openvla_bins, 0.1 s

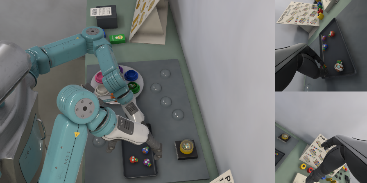R -12 146 759, 0 66 75, 100 5 -5, 96, tips 15 -12 123, 21 106 124, 4 106 125. L 10 138 1205, 26 51 82, -54 -63 56, 5, tips 15 -32 125, 15 -61 125, 7 -43 71. Base. Camera 1896, 0 -66 -75

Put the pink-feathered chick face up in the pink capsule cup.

128 128 128 128 128 128 255 128 128 128 128 128 128 128 128 128 125 121 127 127 125 129 0 128 128 128 128 128 128 128 128 128 128 128 128
